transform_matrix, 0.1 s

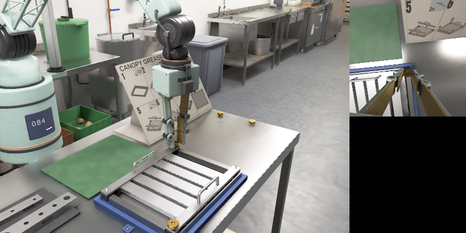R 807 83 939, 0 0 -100, 24 97 0, 32. Base. Camera 1357 -640 1422, -56 73 -41, 79 61 0
matrix: -0.970 0.241 -0.003 0.807 0.241 0.970 -0.002 0.083 0.002 -0.002 -1.000 0.939; gripper: 0.032
base: 0.000 0.000 0.000

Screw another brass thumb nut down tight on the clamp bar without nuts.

matrix: -0.964 0.267 -0.003 0.807 0.267 0.964 -0.002 0.083 0.002 -0.002 -1.000 0.939; gripper: 0.016
